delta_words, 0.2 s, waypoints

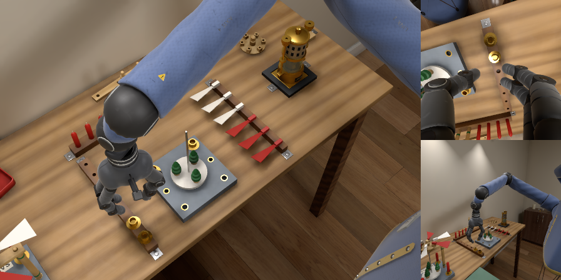R -174 1017 510, -3 100 -1, -93 -3 -36, 41, tips 0 -33 177, 15 31 178, -15 31 178. Base. Camera 1972, 0 84 55, 100 0 0

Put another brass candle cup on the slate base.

R left 1 down 32 near 23 tipaway 0 open 1i500500500m500500500 B500500500
